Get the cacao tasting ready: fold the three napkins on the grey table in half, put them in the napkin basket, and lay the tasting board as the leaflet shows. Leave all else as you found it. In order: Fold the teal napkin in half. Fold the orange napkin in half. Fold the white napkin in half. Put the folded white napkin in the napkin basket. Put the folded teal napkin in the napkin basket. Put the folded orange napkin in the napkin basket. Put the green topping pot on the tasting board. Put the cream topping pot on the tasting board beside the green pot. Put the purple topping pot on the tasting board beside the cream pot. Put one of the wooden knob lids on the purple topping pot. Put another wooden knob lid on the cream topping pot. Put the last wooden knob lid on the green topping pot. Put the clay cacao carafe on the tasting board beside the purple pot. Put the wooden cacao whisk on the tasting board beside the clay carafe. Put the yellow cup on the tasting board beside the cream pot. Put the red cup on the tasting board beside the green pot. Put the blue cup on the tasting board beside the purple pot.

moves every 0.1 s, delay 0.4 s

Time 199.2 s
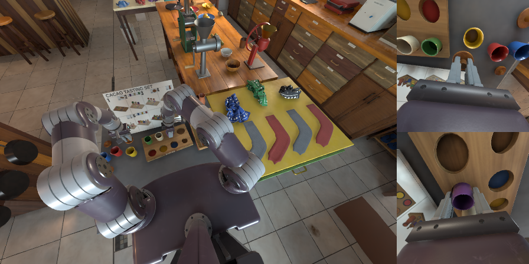C561 R453699359488599496530500405046e488585332 L396678337500600500405500470015e420569297

L501499499500500500497
L501499499500500500497
R501499500500500500519 L502498499500500500497
L502498499500500500497
hold
L501499500500500500497
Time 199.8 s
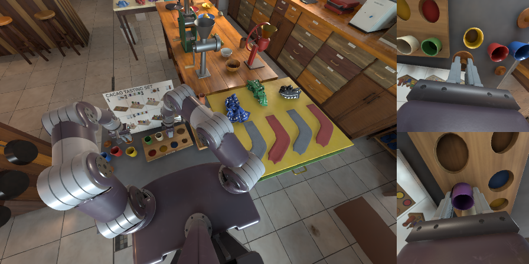C561 R453699359488599496530500405046e488585331 L396679337500600500405500470015e420570296

L501499500500500500497
L501499499
L501499499500500501497
L501499499500500501497
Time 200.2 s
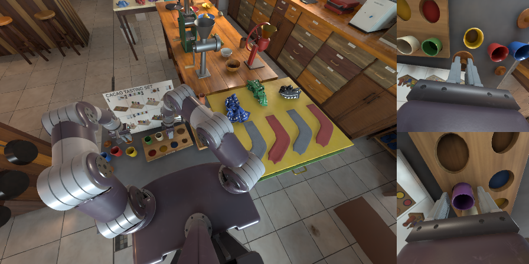C561 R453699359488599496530500405065e488585331 L396678337500600500405500470015e420569297

L501499499500500500497
hold
R501499499
hold
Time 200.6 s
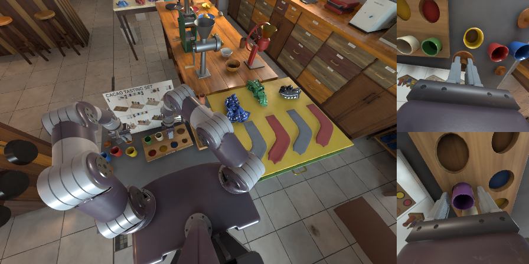C561 R453699359488599496530500405065e488585331 L396678337500600500405500470015e421569297

R501495499
R502491499
R502487499 L502498499500500500497
R501483499 L502498499500500500497
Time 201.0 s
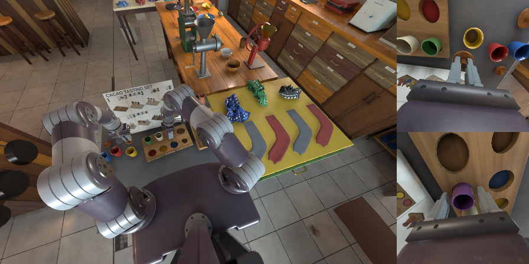C561 R453699359488599496530500405065e488585331 L396679337500600500405500470015e420570297

R501481499
R501480499 L501499500501500500497
R501482499 L501499500501500500497
R501484499 L501499499
